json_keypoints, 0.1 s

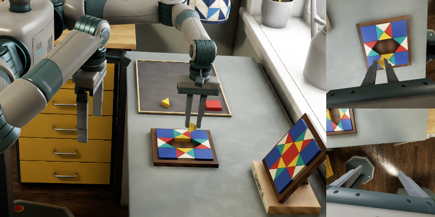R 381 -353 227, 0 0 -100, 0 -100 0, 128. L 631 2 71, -1 1 -100, -98 -21 1, 27. Camera 706 -1547 967, -10 87 -48, 98 16 8
{"right": {"points": [381.0, -352.5, 347.0, 380.8, -278.6, 226.9, 380.6, -426.6, 227.0]}, "left": {"points": [632.7, 1.2, 190.9, 608.3, -2.9, 71.1, 653.9, 7.0, 70.6]}}

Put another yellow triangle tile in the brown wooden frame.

{"right": {"points": [380.8, -352.5, 347.0, 380.7, -278.5, 227.1, 380.5, -426.5, 227.0]}, "left": {"points": [648.5, -37.4, 179.8, 628.3, -42.0, 59.7, 669.6, -32.6, 59.9]}}
